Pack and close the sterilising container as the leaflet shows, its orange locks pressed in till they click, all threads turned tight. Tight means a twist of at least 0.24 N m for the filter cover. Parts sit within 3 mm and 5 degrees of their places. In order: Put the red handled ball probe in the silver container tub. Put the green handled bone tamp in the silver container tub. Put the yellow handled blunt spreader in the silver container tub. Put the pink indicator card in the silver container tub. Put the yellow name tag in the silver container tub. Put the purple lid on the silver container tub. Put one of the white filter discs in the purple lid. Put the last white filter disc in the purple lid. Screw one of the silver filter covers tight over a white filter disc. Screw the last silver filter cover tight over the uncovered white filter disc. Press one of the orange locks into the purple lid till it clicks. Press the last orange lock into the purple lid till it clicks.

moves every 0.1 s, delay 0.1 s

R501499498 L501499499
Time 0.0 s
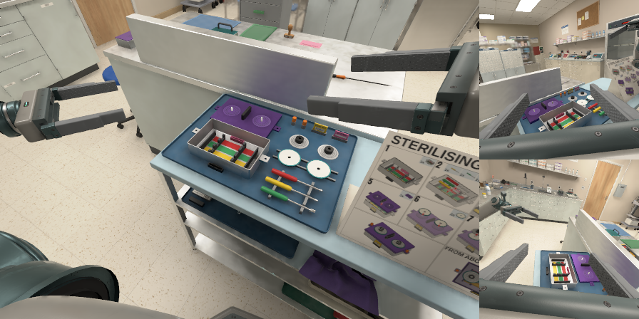C549 R535546326430534563566495575128e632592281 L432576360589507545545496411128e358617259

B501504500
B503514500
L499499499 B505528500
B508541500
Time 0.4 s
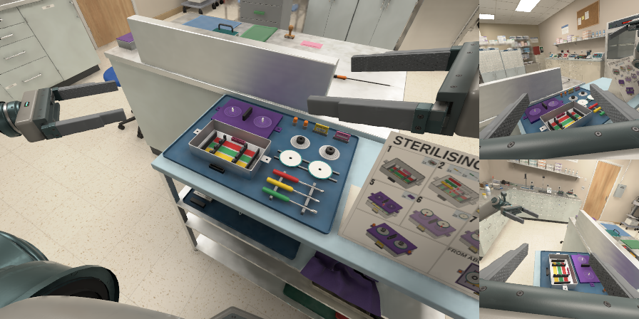C549 R535546326430533563566495575128e631592281 L432575360589507545546496411128e357617259

B510552500
B511559500
B512561499
B512560499
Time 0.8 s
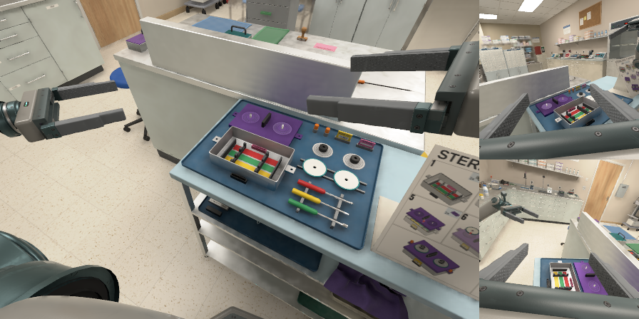C549 R535546326430534563566495575128e635592279 L432576360589507545546495411128e361617257

B511555500
B508547500
B506535500
B504522500
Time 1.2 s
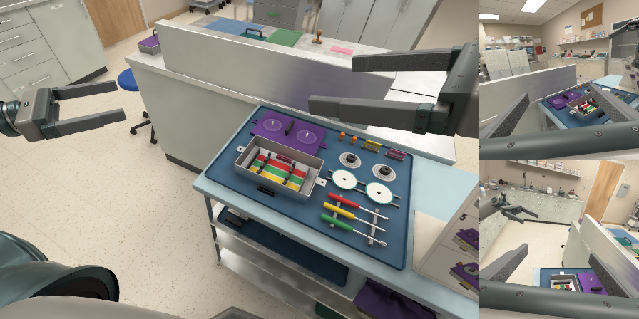C549 R536546325430534563566495575128e635592279 L433576359589507545545495411128e361617257

B502509500
hold
hold
hold
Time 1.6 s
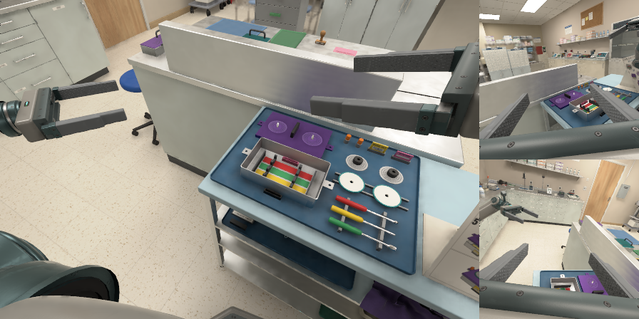C549 R536546325430534563566495575128e632592280 L433576359589507545545496411128e358617259

hold
hold
hold
hold
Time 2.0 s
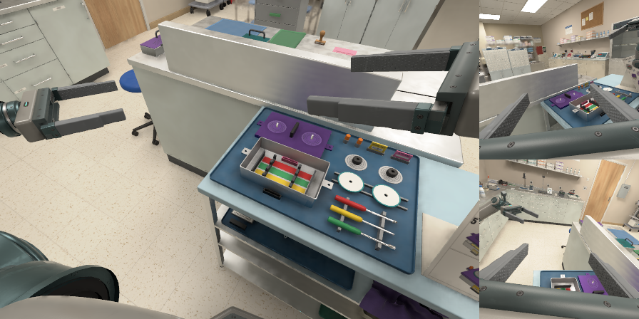C549 R535546326430534563566495575128e632592281 L432576360589507545545495411128e358617259

hold
hold
hold
hold
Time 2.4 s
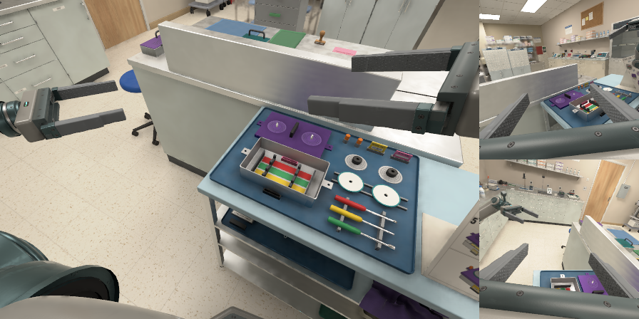C549 R535546326430534563566495575128e632592281 L432576360589507545545496411128e358617259

hold
R500501499500500499500
R499504500500499498500e503497498
R498508501499498495500e506493498
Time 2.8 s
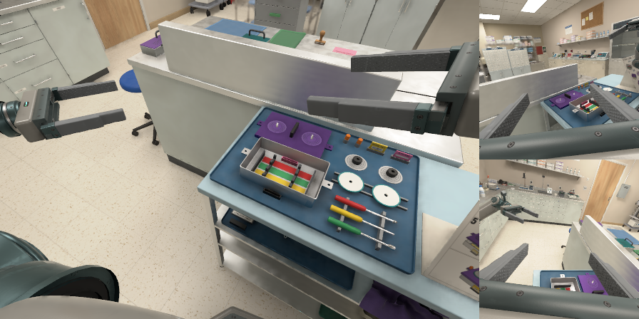C549 R535547326430534563566495575128e632592281 L432576360589507545545496411128e358617259

R497512503499497493500e508490497
R496517504498497492500e509487496
R496522505498496490500e511485495
R497527507497496489500e514481493
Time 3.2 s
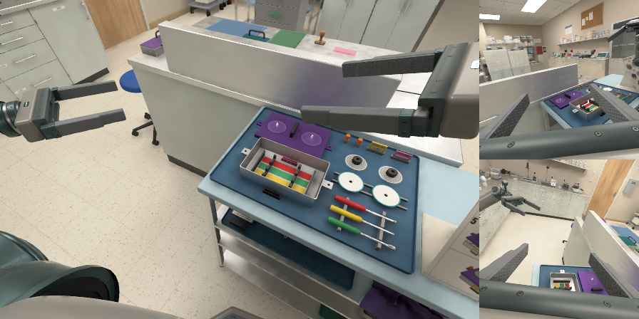C549 R533552328432542560562490578128e635588280 L432576360589507545545496411128e358617259

R499532508497496487500e515479492
R502536509496496486500e516477491
R507540509496496485500e517475489
R512544509495496485500e519474486
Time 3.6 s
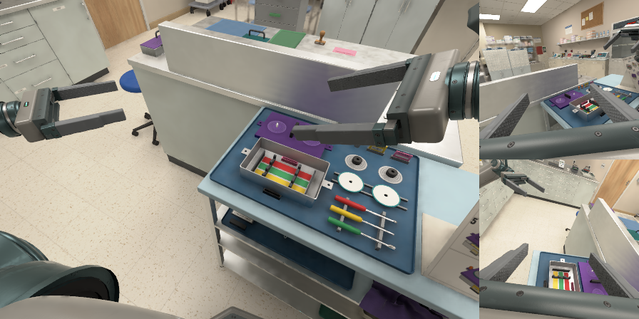C549 R533565331437555554556484581128e640580277 L432576360589507545545496411128e358617259

R517548510494497485500e520474484
R523550510493497486500e519473482
R528552509493498486500e518473481
R534553507493499486500e519474479
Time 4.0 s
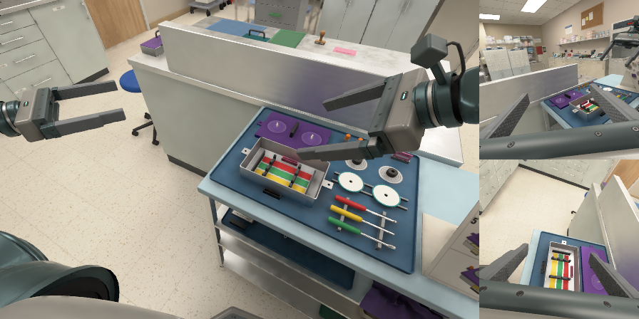C549 R539579335444568548550482584128e645573273 L432576360589507545545496411128e358617259

R539553505493500487500e516475479
R544552504493500488500e515476478
R547549501493501489500e514479477
R550547499493501490500e513480477
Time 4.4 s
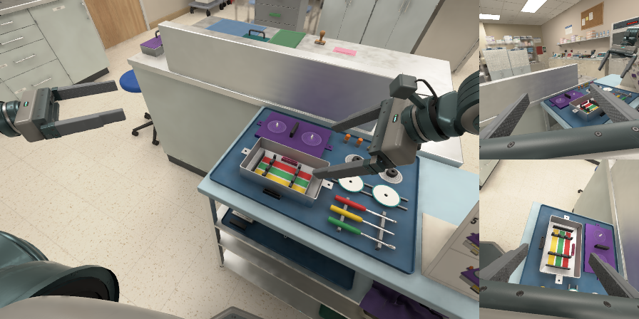C549 R552598337455579541547482586128e651564265 L432576360589507545545496411128e358617259

R550545496493502491500e513481477
R549541494493502492500e511482479
R547537493494503493500e510486479
R543532492495503494500e508487482
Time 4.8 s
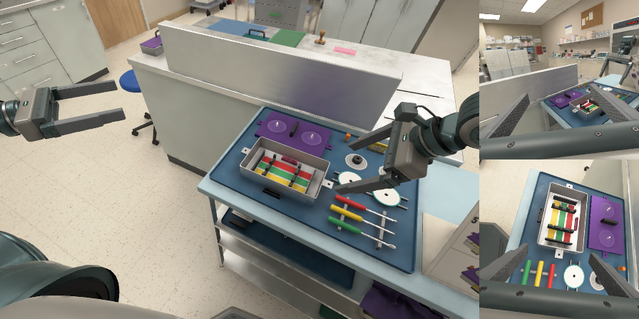C549 R568613336464586535547484587128e656557257 L432575360589507545545496411128e358616259

R539528491496503495500e507490483
R534524491496502495500e506492487
R527518492e505494489
R520514493498501497500e502494492
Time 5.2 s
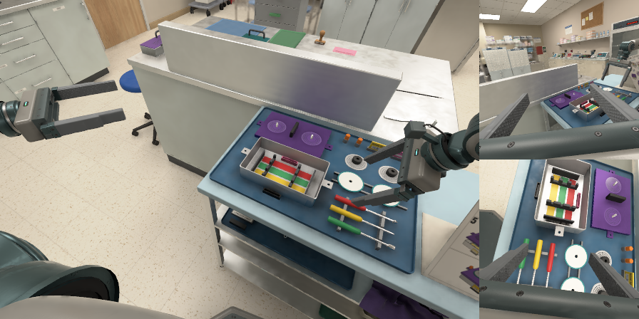C549 R581623334470590532549486586128e658554250 L432576360589507545545496411128e358617259

R513509495
R507503497
hold
hold
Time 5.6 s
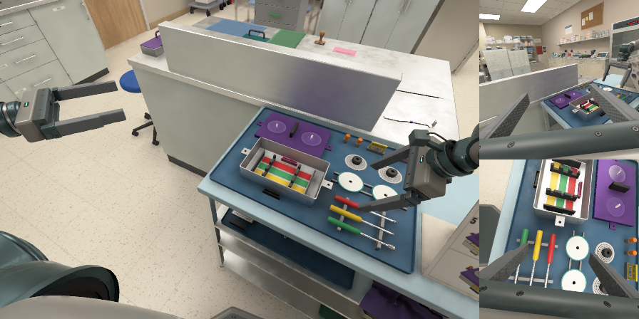C549 R586626332472591531549486586128e659553247 L432576360589507545545496411128e358617259

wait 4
R500498498
hold
hold
hold
R500507498499500500460
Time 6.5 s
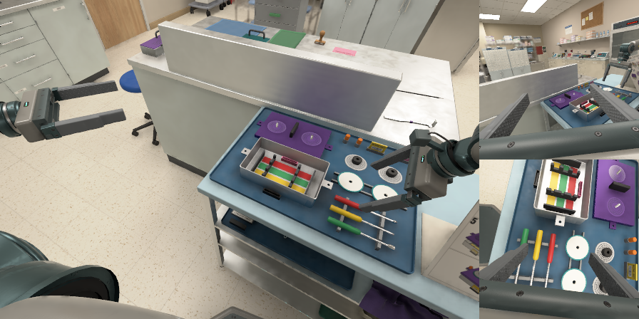C549 R586626332472591531549486586128e659553247 L432576360589507545545496411128e358617259

R499514497499500500460
R499523496499500500460
R499526496500500500460
R500528495500501500460
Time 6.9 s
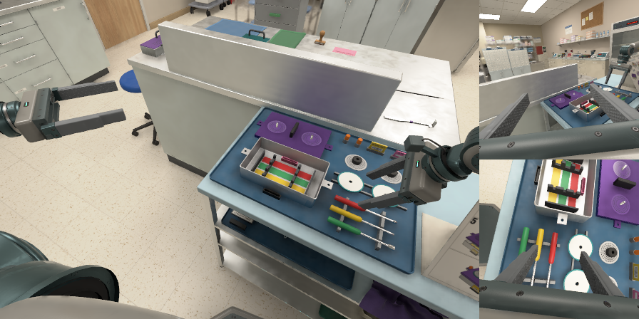C549 R586631332472591530549487586073e659555248 L432576360589507545545496411128e358617259

R500529495500501500468
R500531496
R500532497e497514505
R499527498
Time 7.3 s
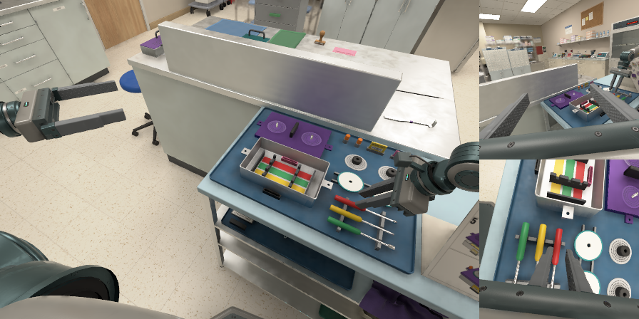C549 R586642330473591530550487586027e659560248 L432576360589507545545496411128e358617259

R500519499
R500510499
hold
hold
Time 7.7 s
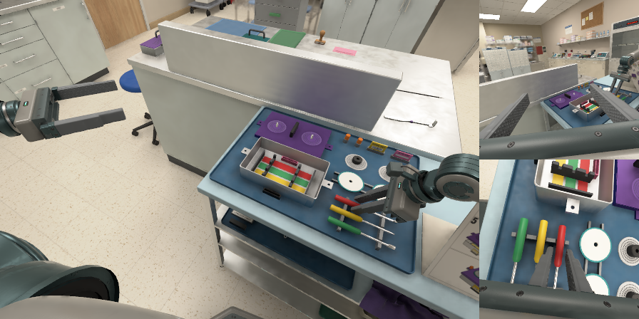C549 R585648330472591530550487586027e658563249 L432576360589507545545496411128e358617259

R500499499501500500482
hold
hold
hold
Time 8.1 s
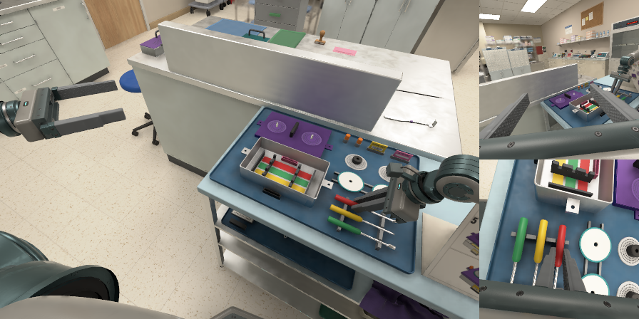C549 R585648330473591530550486586015e659563249 L432576360589507545545496411128e358617259

R500498499
R500491499
R500482499
R498469500
R495460503
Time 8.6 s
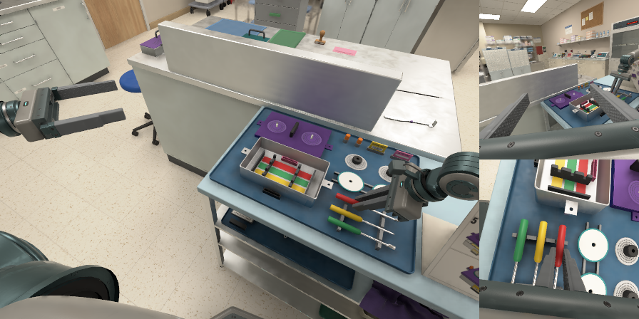C549 R585645330473591531550486586015e659562248 L432576360589507545545496411128e358617259

R485454510e495477516
R475454519
R464462528
R456474534
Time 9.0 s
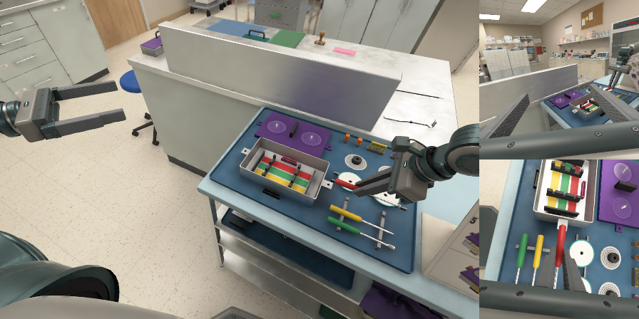C549 R580630335473591531550486586015e658556253 L432576360589507545545496411128e358617259

R452485537e469492557
R450493538500500500500e466495557
R450499538e463499555
R450504538e460505553
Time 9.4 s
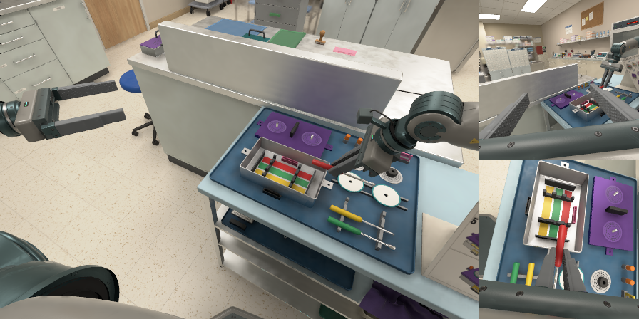C549 R562626349473592529550487586015e645552276 L432576360589507545546496411128e358617259

R450509537e458508550
R451512537e455510547
R453514536e455511543
R457515533
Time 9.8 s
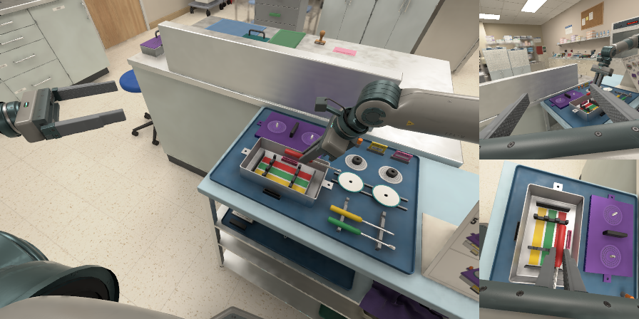C549 R547629361473592529549487586015e634554288 L432576359589507545546495411128e358617258

R466515525
R477512517
R489507509
hold
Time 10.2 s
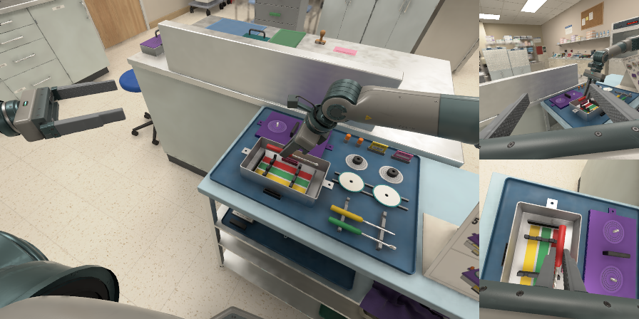C549 R536633370473592530550487586015e622557299 L432576359589507545545495411128e358616258

hold
hold
hold
R500506498
R500514498501499500500
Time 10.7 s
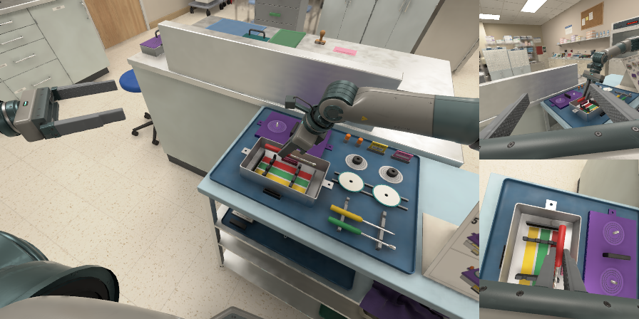C549 R535634371473591530550487586015e621558300 L432575359589507545545496411128e358617259

R500522498
R501525499
R501522499
R500516499
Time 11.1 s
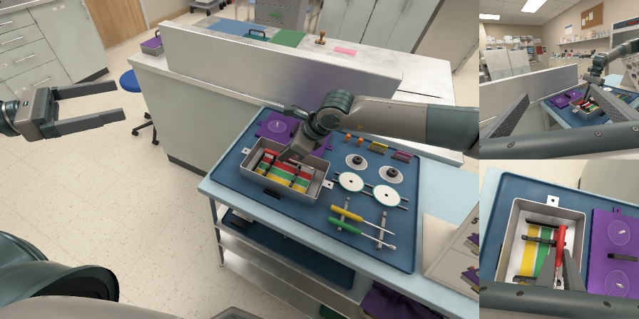C549 R535640370472591530549486586015e620562300 L432575359589507545545496411128e358617259

R500508499
hold
hold
hold
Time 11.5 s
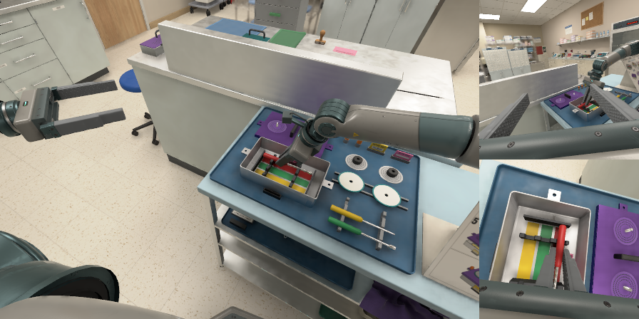C549 R535645370472591530549486586015e620565300 L432575359589507545545496411128e358617259

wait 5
R501499499500500500510
R501499499500500500508
hold
R501499498
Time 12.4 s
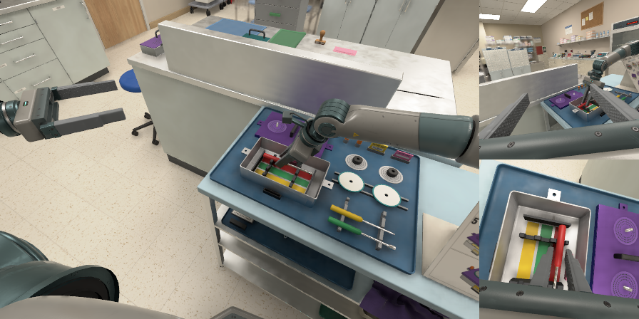C549 R535645371472591530549486586023e620565300 L432575359589507545545496411128e358617259

R501494498
R501486498
R503480495
R508478489e509484495
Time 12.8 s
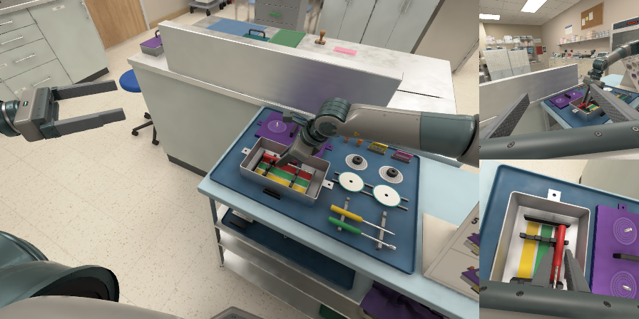C549 R535643370473591530549486586023e620564300 L432575359589507545545496411128e358617259

R516479477
R525480464
R533484454500500500503
R537486448
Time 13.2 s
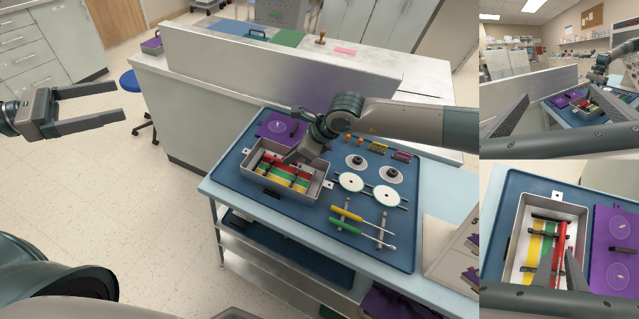C549 R539637364473591531549486586023e627559295 L432576359589507545545495411128e358617258

R538489446
R538491446e541493454
R538493446499500500504e540491451
R539495445
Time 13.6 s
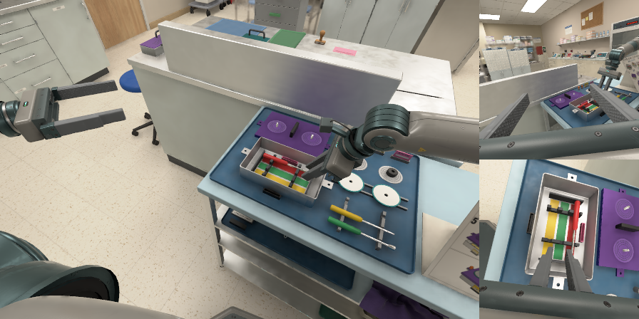C549 R552633347473591531549485586026e641557281 L432576359589507545545496411128e358617259

R539498445
R539501445
R538506446
R535512449e525506441
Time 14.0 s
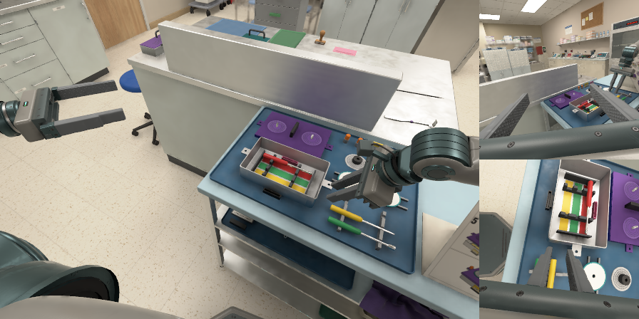C549 R565631329473591531549485586030e653556262 L432576360589507545545496411128e358617259

R528518459e518508452
R519520473e511508468
R510517485499499500500
R504510494
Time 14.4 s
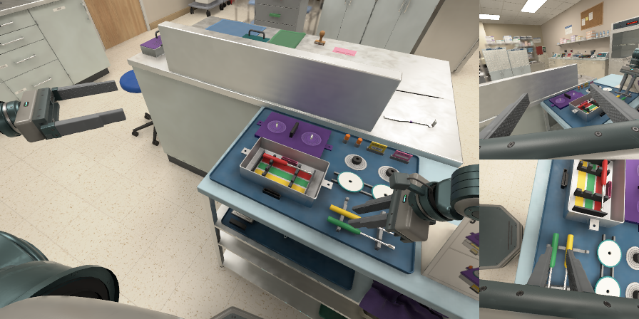C549 R575638314473591531549486586030e661559244 L432576360589507545545496411128e358617259

R501504498
hold
hold
hold
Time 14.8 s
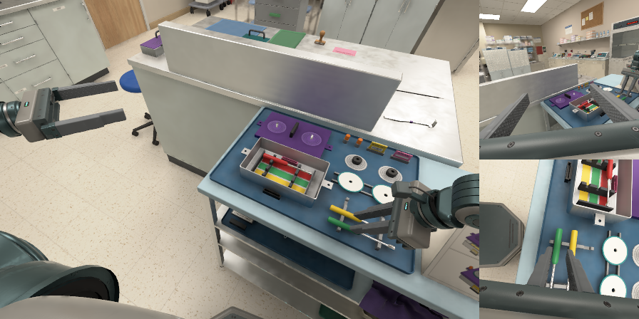C549 R576640313472591530548486586030e661560243 L432576360589507545545496411128e358617259

R500505499
R499511499500501500497
R499518499
R500520499
R501518499
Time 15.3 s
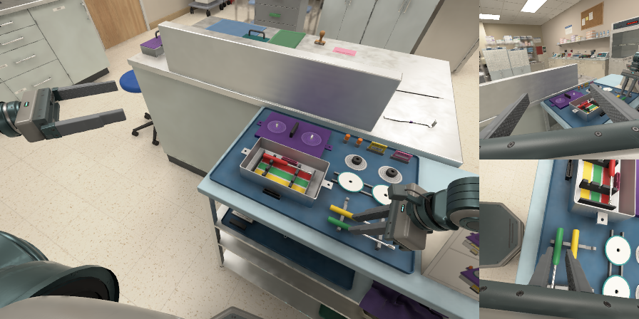C549 R575643313473591530549487586027e660562244 L432576360589507545545496411128e358617259

R501513499
R500507499
hold
hold
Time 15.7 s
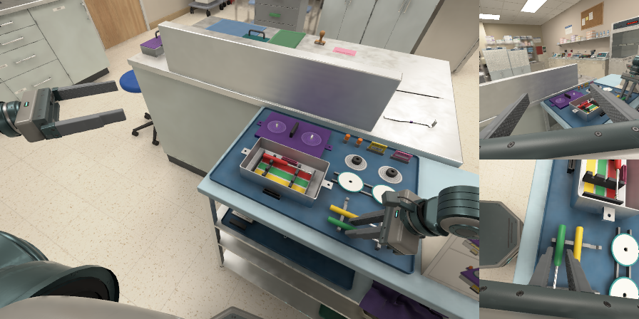C549 R576648313473591530549487586027e660565244 L432576360589507545545496411128e358617259

R500499499501500500482
hold
hold
hold
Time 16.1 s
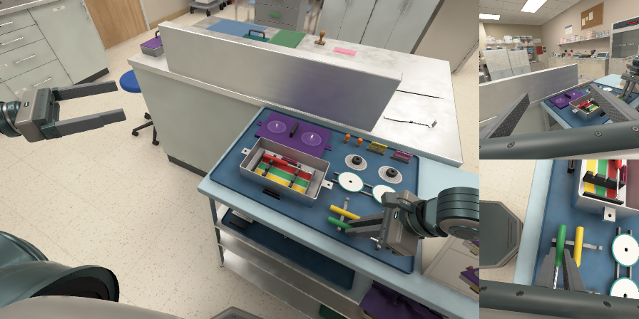C549 R575648313473591530549486586015e660565244 L432576360589507545545496411128e358617259

R500498499
R500492499
R499483500e501487502
R495470505
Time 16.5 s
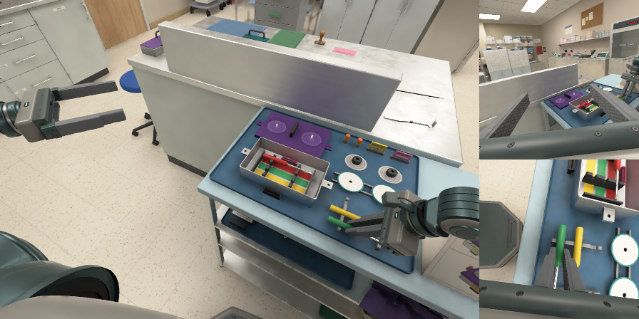C549 R575647313473591531549486586015e660565243 L432576360589507545545496411128e358617259

R489460512
R479458523
R471463532
R464471539e476485556
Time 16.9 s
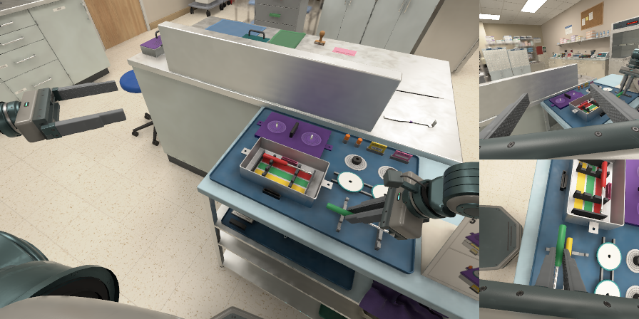C549 R571635318473591531549486586015e659558249 L432576360589507545546496411128e358617259

R461478543e472488559
R459484545e468490558
R458489545e465495556
R458494546e463497553
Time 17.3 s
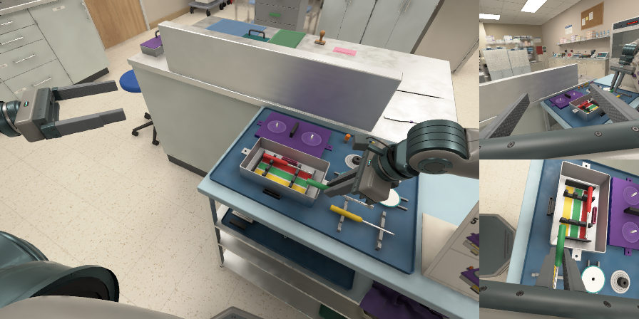C549 R558628333473591530549486586015e650554268 L432576360589507545546496411128e358617259

R458497546e461501550
R458501546e459503547
R459505545e457505545
R461510543
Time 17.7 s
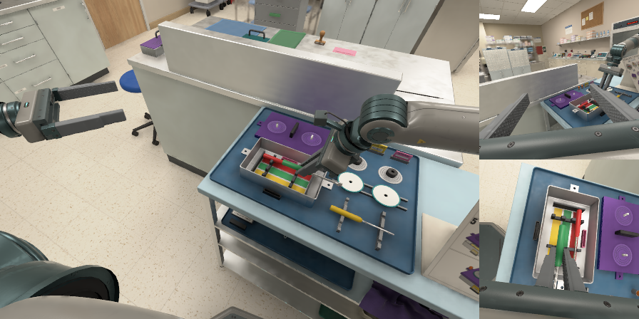C549 R542628351473591530549486586015e633553289 L432576359589507545546495411128e358617259

R465514539
R474516528
R484516517
R494511507
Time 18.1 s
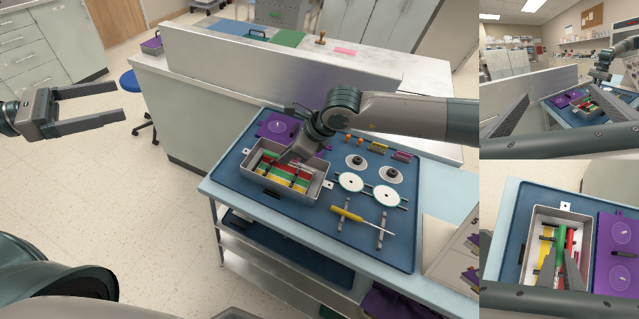C549 R532633362473591530549486586015e622557299 L432576359589507545545495411128e358617258

R499505502
hold
hold
hold
R500506498
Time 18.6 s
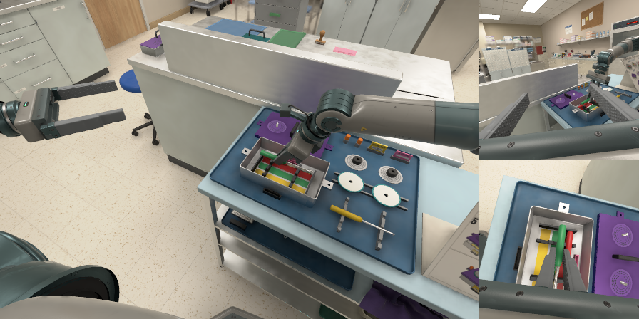C549 R531634363473591531549486586015e621558299 L432576359589507545545496411128e358617259

R500514498
R501523498
R501525499
R501522499
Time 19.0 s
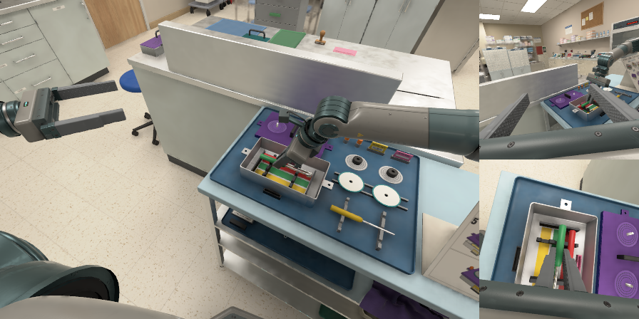C549 R531640363473591530549486586015e621561300 L432576359589507545545496411128e358617259

R500516499
hold
hold
hold
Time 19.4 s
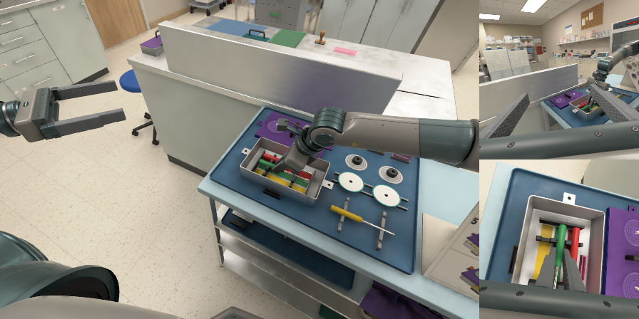C549 R531645363473591531549486586015e621566299 L432576359589507545545496411128e358617259

hold
R501499499500500500510
R501499499500500500508
hold
hold
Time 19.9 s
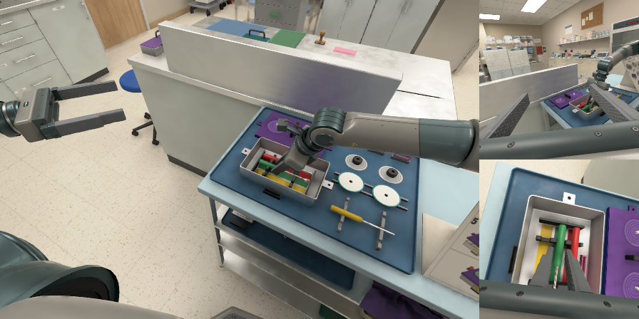C549 R531645363473591531549486586025e621566299 L432576359589507545545496411128e358617259

R501494498
R501486498e499489502
R505479495
R512476489
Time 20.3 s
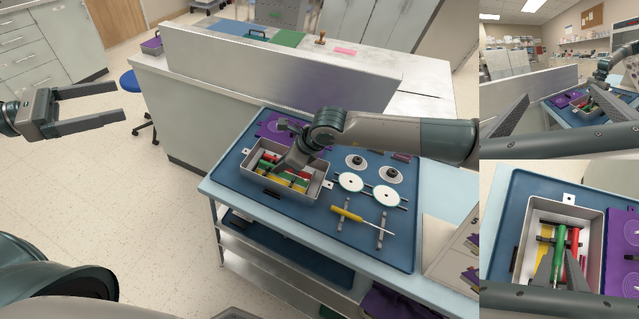C549 R531644363473591531549486586023e621565299 L432576359589507545545495411128e358617259

R524478479
R537480468
R547483460500500501504
R551485456e548488453
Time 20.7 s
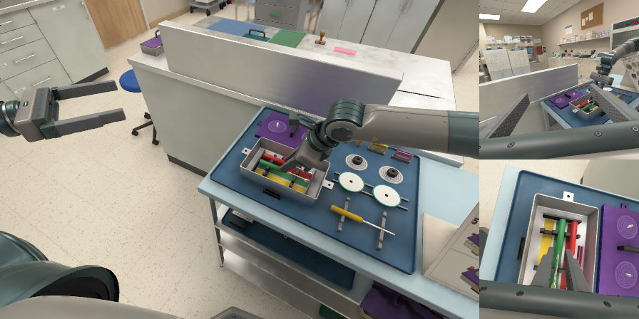C549 R540635356473591531549486586023e633558290 L432576359589507545545495411128e358617258

R552489455
R552492454
R553495454499500500503
R554499453e538494439
